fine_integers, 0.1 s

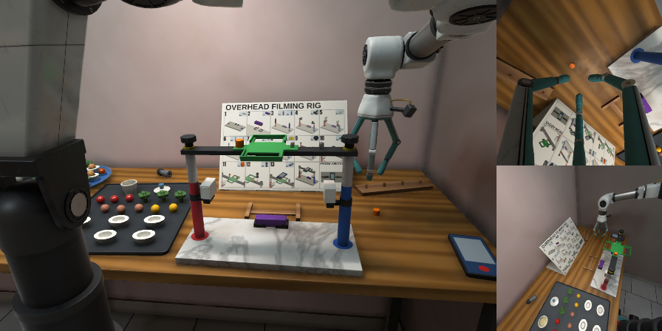R 461 -555 926, -1 1 -100, -31 95 1, 44, tips 0 -29 199, 24 14 200, -24 14 200. Base. Camera -346 -366 1253, 92 15 -35, 14 -99 -5
46142,-55527,92631,4929,-30906,-141,4362,0,-2852,19921,2431,1401,19963,-2432,1396,19965,0,0,0

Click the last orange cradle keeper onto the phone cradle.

46394,-57947,86751,4942,-30962,-18,4377,0,-2857,19917,2494,1373,19956,-2444,1394,19959,-3,-18,0
